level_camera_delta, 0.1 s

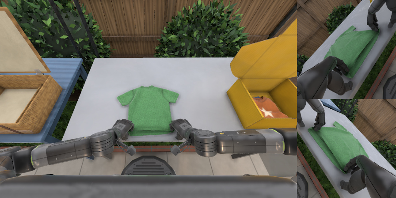R 139 611 206, -2 100 4, -38 -4 93, 32, tips 15 23 124, 21 70 125, 4 70 125, -12 70 122, -27 72 109. L -104 611 205, 1 100 4, -37 4 -93, 31, tips 15 -24 124, 21 -70 125, 4 -70 125, -13 -71 122, -28 -72 109. Base. Head 0 54. Camera 632, 0 82 57, 100 0 0

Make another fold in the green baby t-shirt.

R499501492496500498499t500500500i501501501m500501499r500500500l500501499 L501501492496500502499t500501500i500500500m500500500r500500500l500500500 B500500500 E500499
